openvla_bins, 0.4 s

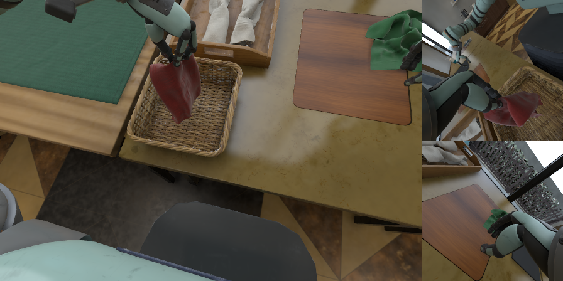R 384 -131 401, 6 36 93, 24 -91 33, 25, tips 13 20 104, 18 58 105, 3 58 105. L -57 -140 356, 0 34 94, -97 -22 8, 0, tips 12 -28 105, 19 -39 104, 3 -41 105. Base. Head 14 54. Camera 475, -6 -35 -93

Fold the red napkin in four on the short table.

128 128 128 128 128 128 80 128 128 128 128 128 128 128 128 128 131 117 104 127 135 121 0 128 128 128 128 128 128 128 128 128 128 128 128 128 128
